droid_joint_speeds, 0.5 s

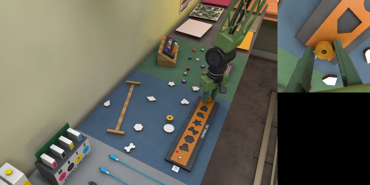R joints 19 30 139 0 12 -164, 551 -165 26, 0 0 -100, 57 82 0, 36. Torso joints 602. Base. Camera 449 649 753, 37 -65 -67, -87 -50 -1

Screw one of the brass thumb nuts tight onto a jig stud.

[0.00, 0.00, 0.00, 0.00, 0.00, 0.00, 1.00, 0.000, 0.000, 0.000, 0.000]
